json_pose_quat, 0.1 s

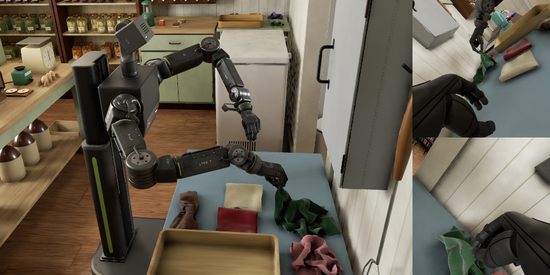R 637 -338 891, 31 4 -95, 94 14 32, 0, tips 14 37 103, 20 46 105, 5 45 104, -8 36 47, -19 35 43. L 533 19 877, 14 -28 -95, -42 85 -31, 25, tips 13 -21 104, 20 -58 105, 5 -58 105, -9 -34 55, -18 -33 50. Base. Camera 561 -1469 1675, -13 87 -47, 99 13 -3
{"right": {"position": [0.637, -0.338, 0.891], "rotation": [0.106, 0.643, 0.749, 0.121], "gripper": 0.000, "thumb": [0.014, 0.037, 0.103], "index": [0.020, 0.046, 0.105], "middle": [0.005, 0.045, 0.104], "ring": [-0.008, 0.036, 0.047], "little": [-0.019, 0.035, 0.043]}, "left": {"position": [0.533, 0.019, 0.877], "rotation": [0.037, -0.224, 0.962, -0.153], "gripper": 0.025, "thumb": [0.013, -0.021, 0.104], "index": [0.020, -0.058, 0.105], "middle": [0.005, -0.058, 0.105], "ring": [-0.009, -0.034, 0.055], "little": [-0.018, -0.033, 0.050]}, "base": [0.000, 0.000, 0.000]}

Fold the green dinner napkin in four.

{"right": {"position": [0.636, -0.337, 0.928], "rotation": [0.123, 0.627, 0.756, 0.145], "thumb": [0.014, 0.043, 0.101], "index": [0.019, 0.042, 0.104], "middle": [0.005, 0.042, 0.103], "little": [-0.018, 0.035, 0.043]}, "left": {"position": [0.532, 0.020, 0.878], "gripper": 0.026, "thumb": [0.013, -0.020, 0.104], "middle": [0.005, -0.059, 0.105], "little": [-0.018, -0.033, 0.049]}}
